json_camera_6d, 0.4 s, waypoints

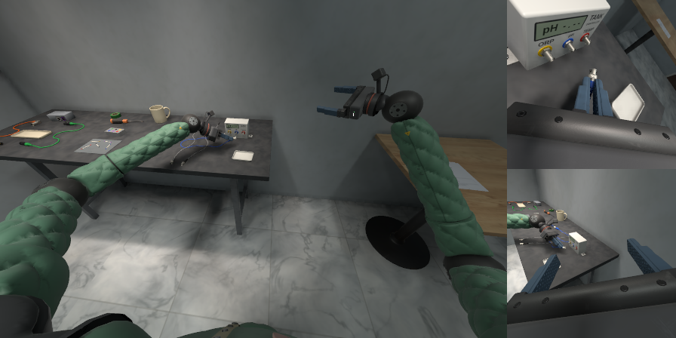R 272 -250 604, -69 -37 62, 64 -71 29, 110. L -125 -163 903, 80 24 55, 48 29 -83, 7. Camera 529, 0 -74 -67
{"right": {"position": [0.272, -0.250, 0.604], "rotation": [-0.333, -0.595, -0.731, 0.639, -0.713, 0.289], "gripper": 0.110}, "left": {"position": [-0.125, -0.163, 0.903], "rotation": [0.355, -0.927, -0.121, 0.477, 0.291, -0.829], "gripper": 0.007}}

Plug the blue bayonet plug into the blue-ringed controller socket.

{"right": {"position": [0.272, -0.251, 0.604], "rotation": [-0.333, -0.595, -0.731, 0.640, -0.712, 0.288], "gripper": 0.110}, "left": {"position": [-0.124, -0.163, 0.906], "rotation": [0.113, -0.993, 0.020, 0.609, 0.053, -0.792], "gripper": 0.000}}
